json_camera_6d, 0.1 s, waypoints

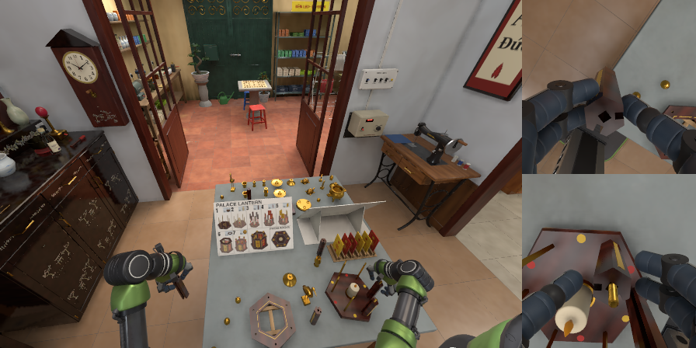R 500 465 860, 13 74 65, 52 51 -68, 40, tips 0 -29 145, 12 28 146, -12 28 147. L -275 347 668, -10 69 72, 81 -36 47, 17, tips 0 16 146, 12 -16 146, -12 -20 146. Base. Head -6 38. Camera 1841, 0 -79 -61
{"right": {"position": [0.500, 0.465, 0.860], "rotation": [0.842, -0.434, 0.321, 0.522, 0.508, -0.685], "gripper": 0.040, "thumb": [0.000, -0.029, 0.145], "index": [0.012, 0.028, 0.146], "middle": [-0.012, 0.028, 0.147]}, "left": {"position": [-0.275, 0.347, 0.668], "rotation": [-0.582, -0.628, 0.517, 0.806, -0.364, 0.466], "gripper": 0.017, "thumb": [0.000, 0.016, 0.146], "index": [0.012, -0.016, 0.146], "middle": [-0.012, -0.020, 0.146]}, "base": [0.000, 0.000, 0.000], "head": [-0.110, 0.660]}

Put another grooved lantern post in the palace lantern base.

{"right": {"position": [0.500, 0.436, 0.838], "rotation": [0.846, -0.430, 0.316, 0.515, 0.506, -0.691], "gripper": 0.040, "thumb": [0.000, -0.029, 0.145], "index": [0.012, 0.029, 0.146], "middle": [-0.012, 0.029, 0.147]}, "left": {"position": [-0.276, 0.347, 0.668], "rotation": [-0.582, -0.628, 0.517, 0.806, -0.364, 0.466], "gripper": 0.002, "thumb": [0.000, 0.009, 0.143], "index": [0.012, -0.014, 0.146], "middle": [-0.012, -0.010, 0.143]}, "base": [0.000, 0.000, 0.000], "head": [-0.110, 0.660]}
